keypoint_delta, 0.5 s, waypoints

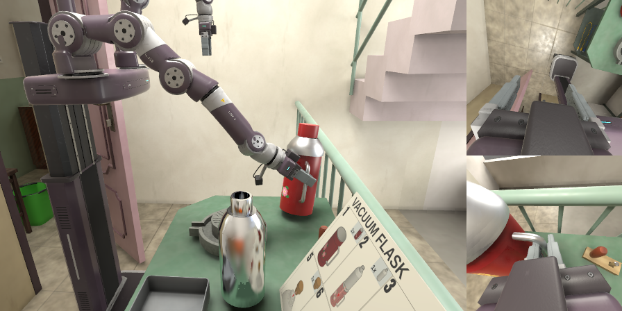R 226 374 822, 80 58 13, 16 -1 -99, 16. L -119 -7 1399, 0 100 0, -4 0 -100, 94. Base. Camera 539, -1 33 94, 100 2 0

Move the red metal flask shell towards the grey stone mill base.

R455497516505497480498498511 L499500500501500500501500500
